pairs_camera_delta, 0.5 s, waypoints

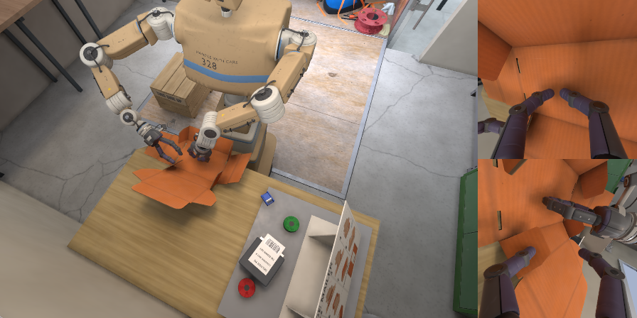R -266 -9 997, 72 67 16, 54 -40 -74, 70, tips 0 -44 145, 0 43 147. L -189 -7 1073, -31 29 90, 86 49 14, 8, tips 0 12 145, 0 -13 146. Base. Camera 1833, -4 -44 -90

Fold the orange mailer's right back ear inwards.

R: position x=+20 y=+24 z=+5 rotation rx=+0.0 ry=+0.1 rz=-0.2 grip=-2 thumb thumb_x=+0 thumb_y=+1 thumb_z=+0 index index_x=+0 index_y=+0 index_z=+0 | L: position x=+2 y=+4 z=+7 rotation rx=+0.0 ry=+0.0 rz=-0.1 grip=+20 thumb thumb_x=+0 thumb_y=+21 thumb_z=+6 index index_x=+0 index_y=+0 index_z=+0 | base forward=+0 left=+0 turn_left=+0.0
